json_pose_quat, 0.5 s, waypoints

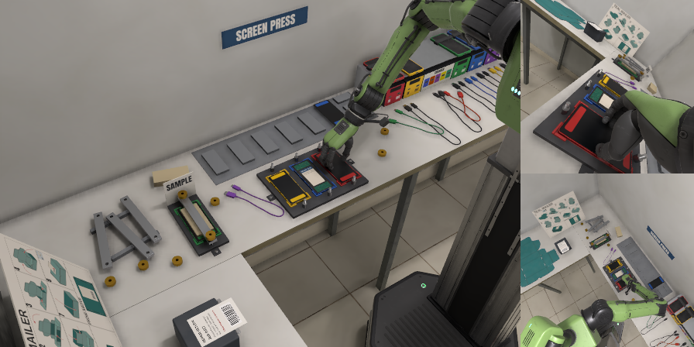R 214 -436 33, 1 0 -100, 100 0 1, 38, tips 15 20 124, 24 72 126, 6 73 125, -10 40 66. Base. Camera 1011 445 1128, -36 -61 -70, -86 52 -1
{"arm": {"position": [0.214, -0.436, 0.033], "rotation": [0.004, 0.706, 0.709, 0.000], "gripper": 0.038, "thumb": [0.015, 0.020, 0.124], "index": [0.024, 0.072, 0.126], "middle": [0.006, 0.073, 0.125], "ring": [-0.010, 0.040, 0.066]}, "base": [0.000, 0.000, 0.000]}

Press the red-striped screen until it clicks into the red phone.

{"arm": {"position": [0.213, -0.437, 0.026], "rotation": [0.014, 0.705, 0.709, -0.006], "gripper": 0.043, "thumb": [0.016, 0.019, 0.124], "index": [0.024, 0.077, 0.125], "middle": [0.006, 0.075, 0.125]}}
